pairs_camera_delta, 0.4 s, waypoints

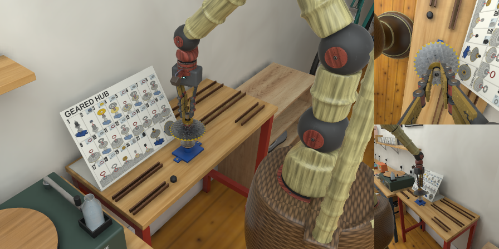R 2 -47 1268, 1 80 60, -90 -25 35, 16. Base. Camera 919, -1 -80 -60

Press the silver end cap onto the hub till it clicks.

position x=+0 y=+13 z=+10 rotation rx=+0.1 ry=-0.1 rz=+0.1 grip=-8 | base forward=+0 left=+0 turn_left=+0.0
